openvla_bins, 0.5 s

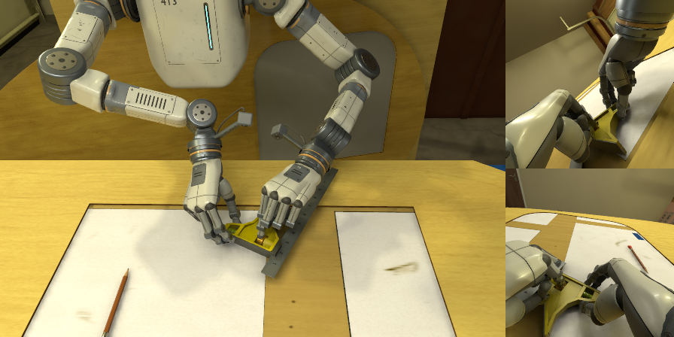R -38 114 721, 45 82 35, -37 53 -76, 23, tips 15 28 123, 22 68 124, 6 65 125, -10 43 56, -22 42 51. L 21 114 702, -33 92 20, 51 0 86, 0, tips 22 -44 80, 16 -52 126, 6 -44 75, -10 -40 66, -22 -39 60. Camera 599, -5 -74 -67

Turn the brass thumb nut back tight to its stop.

128 128 128 128 128 128 21 127 127 128 128 128 128 128 128 128 128 128 128 128 128 128 123 134 123 128 128 128 0 128 128 128 129 132 127 128 128 128 128 128 128 128 128 128
